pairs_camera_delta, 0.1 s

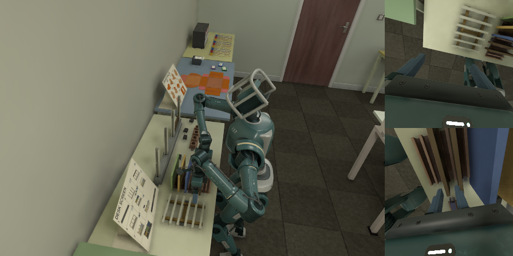R 66 240 1773, -5 81 59, -99 -13 10, 28. L 21 299 1283, -5 81 58, 15 -57 81, 110. Base. Camera 1342, 5 -81 -58

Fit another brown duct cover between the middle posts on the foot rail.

R: position x=+4 y=+32 z=-12 rotation rx=-0.3 ry=-0.1 rz=+0.0 | L: position x=+0 y=+0 z=+0 rotation rx=+0.1 ry=+0.0 rz=+0.0 | base forward=+0 left=+0 turn_left=+0.0
